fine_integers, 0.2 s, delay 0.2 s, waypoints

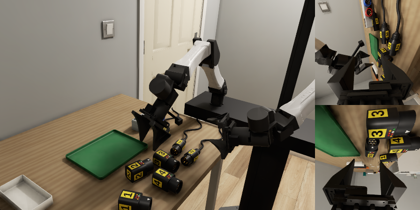R 642 -299 906, 64 -16 -75, 25 97 2, 72. L 487 -141 948, 13 -96 -26, 4 27 -96, 75. Camera 1229 149 1385, -74 -53 -41, -59 80 4
64182,-29872,90580,3180,24025,-990,7200,48668,-14083,94848,-686,23955,-18254,7500

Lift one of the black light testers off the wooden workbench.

67027,-29268,88789,3032,24093,-990,7251,49324,-14703,94982,-851,23875,-18456,7500
